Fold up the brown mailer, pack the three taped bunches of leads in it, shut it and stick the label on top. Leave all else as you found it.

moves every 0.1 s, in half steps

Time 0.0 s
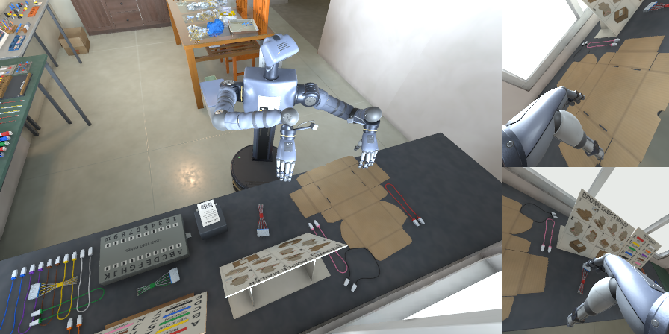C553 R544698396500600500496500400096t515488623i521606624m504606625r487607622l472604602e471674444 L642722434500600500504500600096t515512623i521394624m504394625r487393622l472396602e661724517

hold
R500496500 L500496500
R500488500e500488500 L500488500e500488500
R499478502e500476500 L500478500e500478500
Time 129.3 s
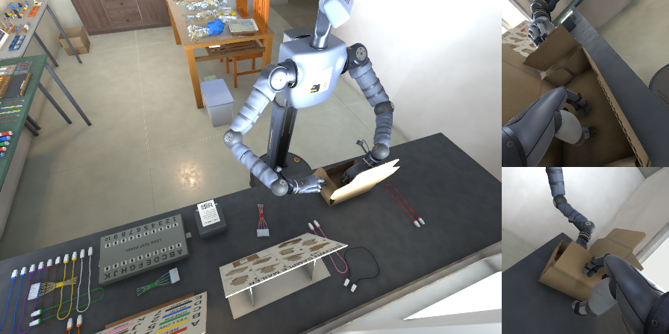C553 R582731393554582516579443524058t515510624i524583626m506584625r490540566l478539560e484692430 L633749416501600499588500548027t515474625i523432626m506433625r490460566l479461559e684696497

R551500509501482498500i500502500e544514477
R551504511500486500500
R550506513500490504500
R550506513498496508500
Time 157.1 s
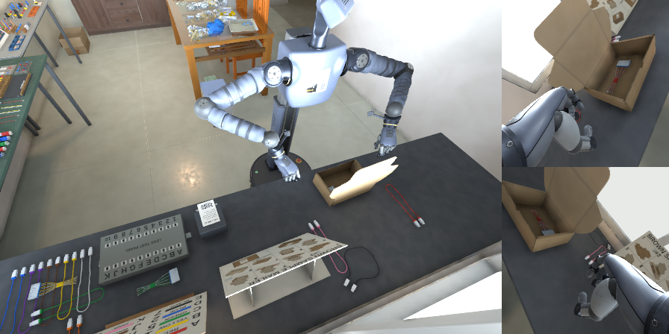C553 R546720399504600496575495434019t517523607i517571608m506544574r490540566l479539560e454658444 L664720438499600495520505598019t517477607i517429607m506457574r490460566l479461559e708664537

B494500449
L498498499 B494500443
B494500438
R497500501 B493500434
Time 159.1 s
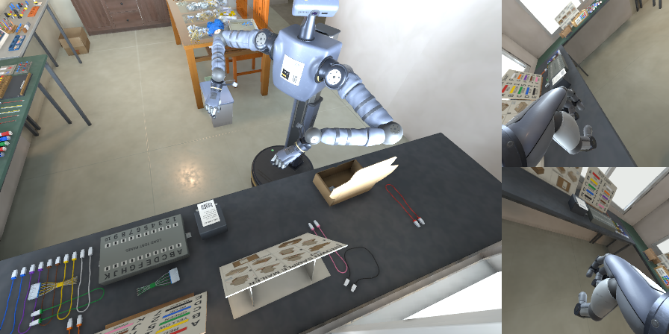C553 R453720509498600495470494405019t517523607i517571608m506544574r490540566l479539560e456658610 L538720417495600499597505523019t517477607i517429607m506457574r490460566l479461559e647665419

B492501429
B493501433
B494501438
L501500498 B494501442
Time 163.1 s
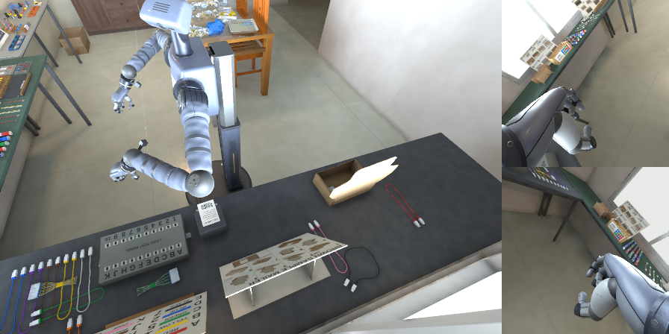C553 R317719510496600496436494423019t517523607i517571608m506544574r490540566l479539560e367658606 L360719392495600501598505483019t517477607i517429607m506457574r490460566l479461559e461664352

B574500500
B572500500
B570500500
B568500500
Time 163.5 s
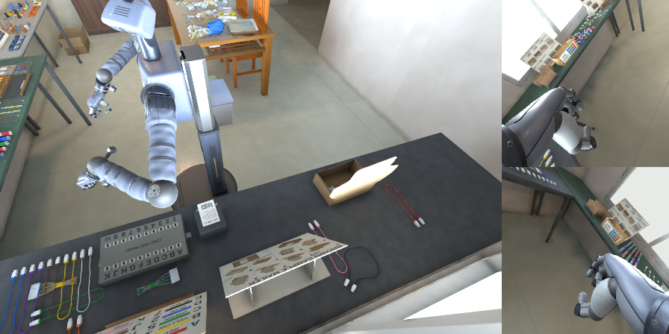C553 R288720499496600496436494423019t517523607i517571608m506544574r490540566l479539560e338658595 L331720382495600501598505483019t517477607i517429607m506457574r490460566l479461559e432664342

B566500500
B563499500
B559499500
B556500501
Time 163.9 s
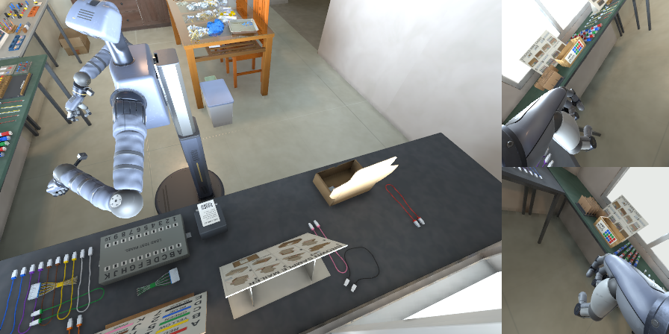C553 R263720491497600496436495424019t517523607i517571608m506544574r490540566l479539560e313658586 L306720373495600501598505482019t517477607i517429607m506457574r490460566l479461559e406664332

B553500502
B549500500
B544500499
B540500500
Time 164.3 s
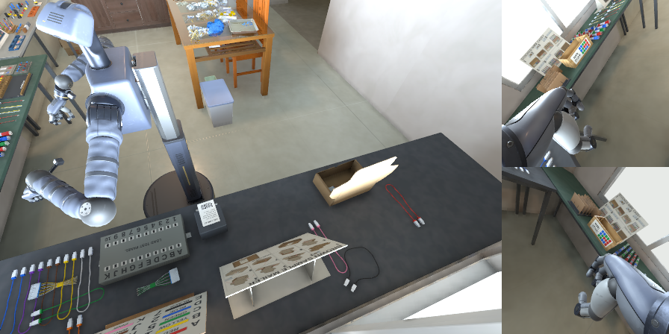C553 R244720484497600496436495424019t517523607i517571608m506544574r490540566l479539560e292658579 L287720366495600501598505483019t517477607i517429607m506457574r490460566l479461559e386664325

B536500500
B531500500
B526500500
B522500500
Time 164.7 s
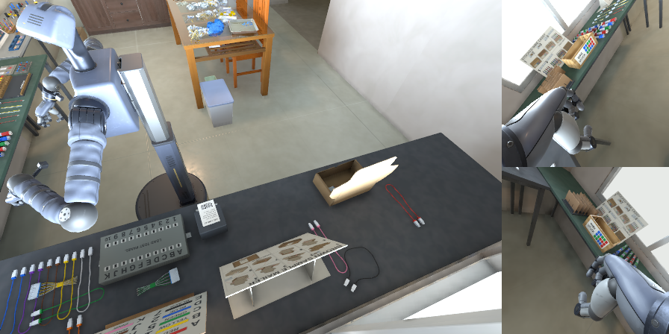C553 R232720479497600496436495424019t517523607i517571608m506544574r490540566l479539560e280658574 L275720362495600501598505483019t517477607i517429607m506457574r490460566l479461559e373664321

B517500500
B511500500
B506500500
B502500500
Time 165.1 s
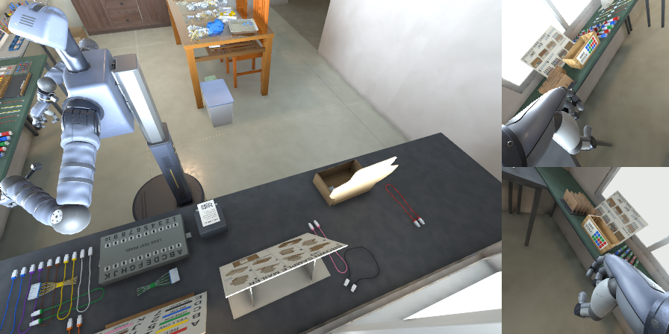C553 R228720478497600496436495423019t517523607i517571608m506544574r490540566l479539560e274658572 L271720360495600501598505483019t517477607i517429607m506457574r490460566l479461559e369664319

B501500504
B501500511
B502500520
B503500527
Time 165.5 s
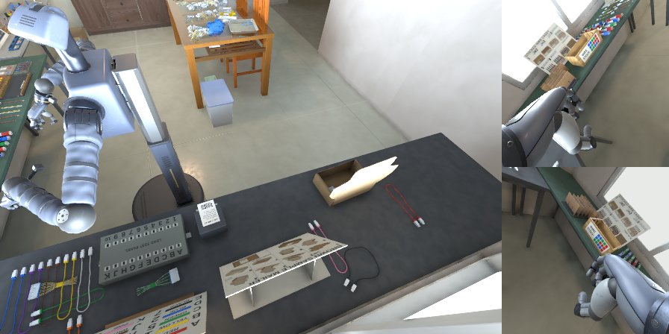C553 R227720473497600495439494421019t517523607i517571608m506544574r490540566l479539560e270658570 L275719357495600500599505487019t517477607i517429607m506457574r490460566l479461559e372664319

L501500498 B504500534
B505500540
R501500498 L503500499 B506500546
B506500552
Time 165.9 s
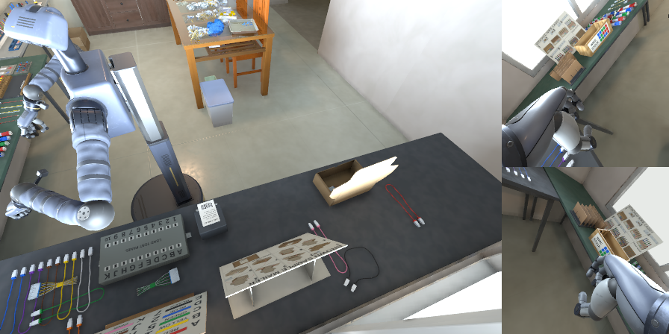C553 R224720456497600495449494414019t517523607i517571608m506544574r490540566l479539560e256659559 L286719347495600500600505499019t517477607i517429607m506457574r490460566l479461559e386664322

R499500497 B507500558
B508500563
B508500567
B508500571
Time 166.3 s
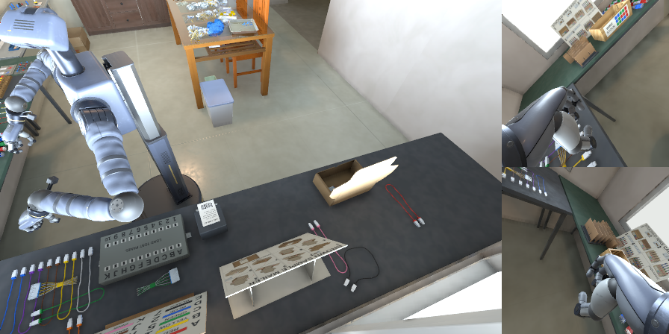C553 R223720431498600495466494406019t517523607i517571608m506544574r490540566l479539560e236659539 L304720336495600499598505518019t517477607i517429607m506457574r490460566l479461559e407664329

B509500575
L503500499 B510500579
B510500583
R501500498 B511501585
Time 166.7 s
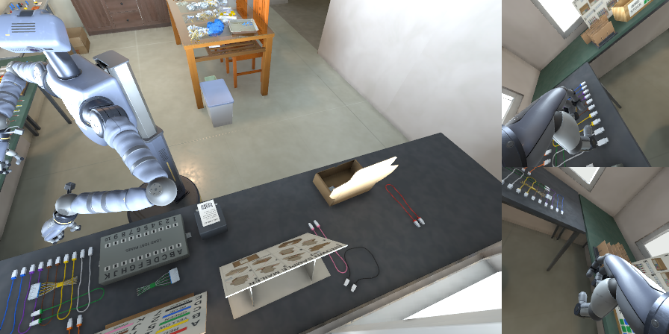C553 R229720400499600494489494401019t517523607i517571608m506544574r490540566l479539560e217659509 L330720326495600498591505540019t517477607i517429607m506457574r490460566l479461559e431663343

B511501587
B511501587
B510501588
B511501588
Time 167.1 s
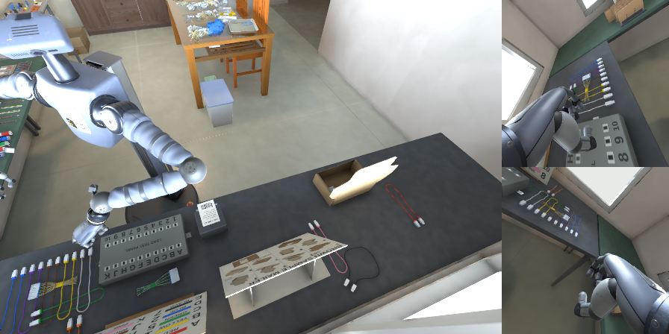C553 R243720369501600495515494401019t517523607i517571608m506544574r490540566l479539560e204659471 L360720323496600497578505562019t517477607i517429607m506457574r490460566l479461559e453663365

B511501587
B511501585
B510501583
B510501581
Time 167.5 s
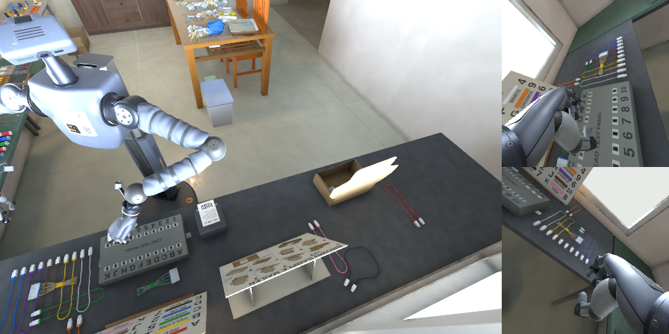C553 R264720343502600495538495408019t517523607i517571608m506544574r490540566l479539560e201659431 L388720327497600496561505579019t517477607i517429607m506457574r490460566l479461559e468663391

B509501578
B509501574
B509500570
B508500565
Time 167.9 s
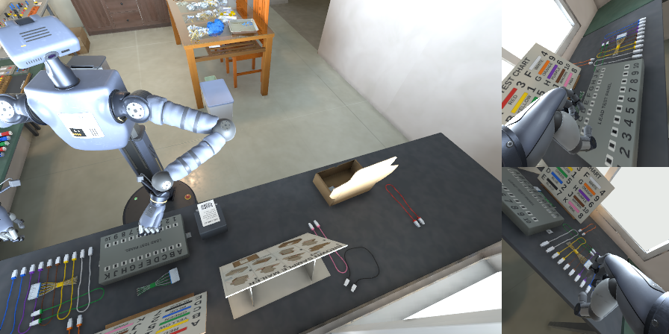C553 R287720325503600495557495418019t517523607i517571608m506544574r490540566l479539560e206659397 L411720336498600495542505590019t517477607i517429607m506457574r490460566l479461559e476663417

B507500561
B507500555
R499498502 B507500549
R497500501 L498500499 B506500543
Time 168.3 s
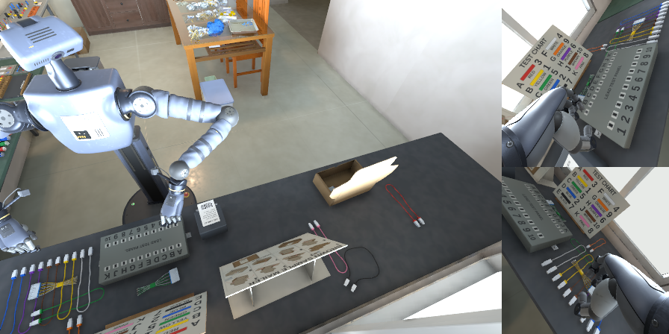C553 R306719315504600496569494428019t517523607i517571608m506544574r490540566l479539560e215659373 L427720346499600495527505596019t517477607i517429607m506457574r490460566l479461559e478663437

B504500537
L498498499 B503500530
B503500523
B502500517
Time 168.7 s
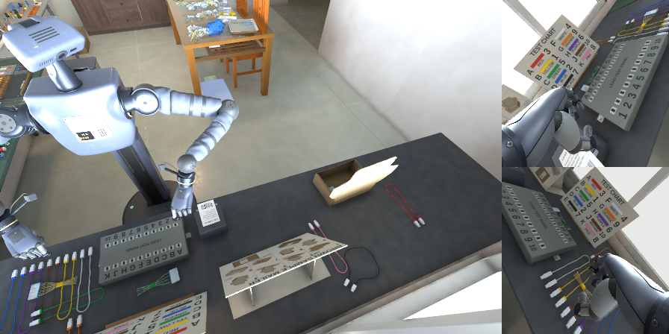C553 R316719312504600496575494434019t517523607i517571608m506544574r490540566l479539560e222659360 L434719352499600495519505598019t517477607i517429607m506457574r490460566l479461559e478664448

R498500499 L499500497 B501500510
L498500499
hold
hold
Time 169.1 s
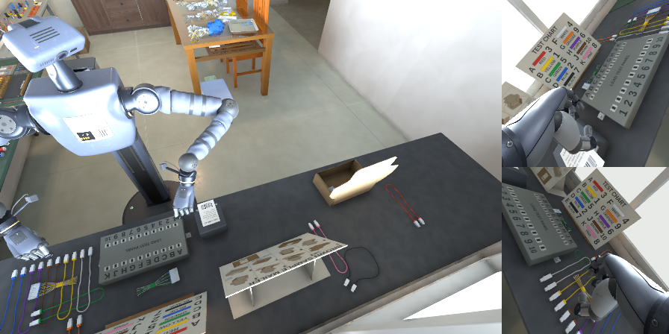C553 R318719311504600496576494435019t517523607i517571608m506544574r490540566l479539560e223659358 L435719353499600495518505598019t517477607i517429607m506457574r490460566l479461559e478664450

hold
R500500500
hold
hold
R483514474500514500500 L485508459502490501500
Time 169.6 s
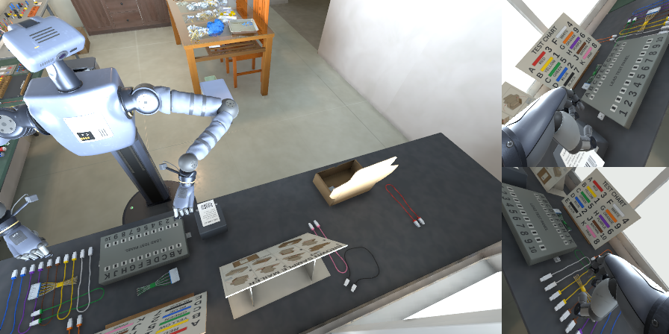C553 R317720311504600496575494435019t517523607i517571608m506544574r490540566l479539560e223658358 L435720353500600495517505598019t517477607i517429607m506457574r490460566l479461559e478664450

R469528447502528501500 L468516416502478501500
R463536432502534501500 L457520396503474499500
R462536431502536501500 L456518393503474499500
R461534436500536500500 L457516396503474499500
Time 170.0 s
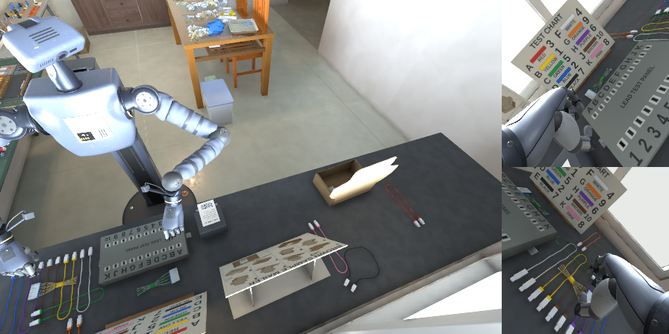C553 R309727297503600497557496418019t517523607i517571608m506544574r490540566l479539560e225662357 L427724331499600497499503600019t517477607i517429607m506457574r490460566l479461559e469686429

R462532438500536500500 L458518401503474499500
R462534438499534502500 L458518401503474499500
R464532439501532503500 L458518397503474499500
R477520461500520500500 L458520397503474499500
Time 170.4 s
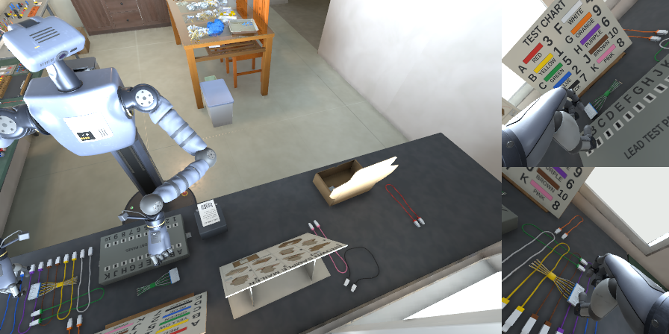C553 R301734284501600497535497407019t517523607i517571608m506544574r490540566l479539560e228668355 L418728310499600500480500598019t517477607i517429607m506457574r490460566l479461559e454696406

R492506486500508500500 L458520397503472499500e425504403
L459518400500472500500
L462514406500476500500
L476510442500486500500
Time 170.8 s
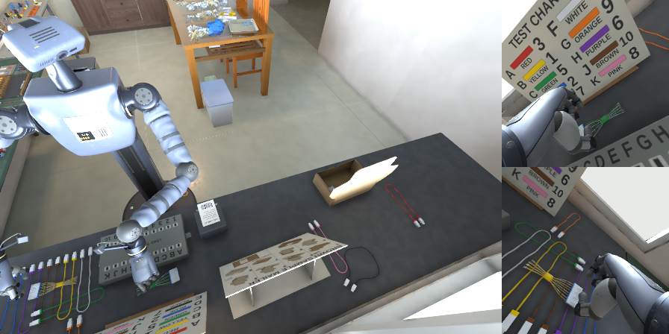C553 R301734284501600497534497406019t517523607i517571608m506544574r490540566l479539560e228668355 L410731290499600502463497593019t517477607i517429607m506457574r490460566l479461559e438695386

L492504479498494499500
hold
hold
hold
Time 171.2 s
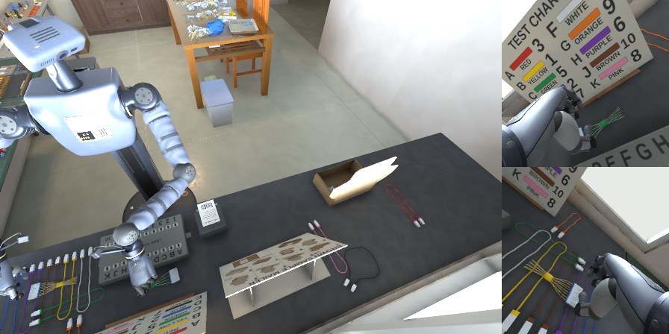C553 R301734284501600497534497406019t517523607i517571608m506544574r490540566l479539560e228668355 L410732289499600501462498592019t517477607i517429607m506457574r490460566l479461559e435695384

hold
hold
hold
R524514507500502500500 L500518500
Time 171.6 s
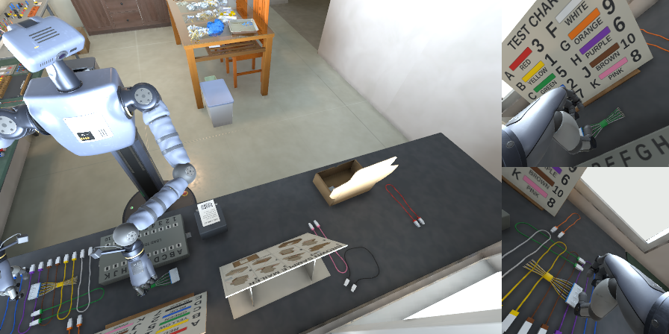C553 R301734284501600497534497406019t517523607i517571608m506544574r490540566l479539560e228668355 L410732289499600501462499592019t517477607i517429607m506457574r490460566l479461559e435695384

R546530513 L499538497
R556540515500504500500 L499550497
R553540512 L500548496500498500500
R546544513500504500500 L498550499
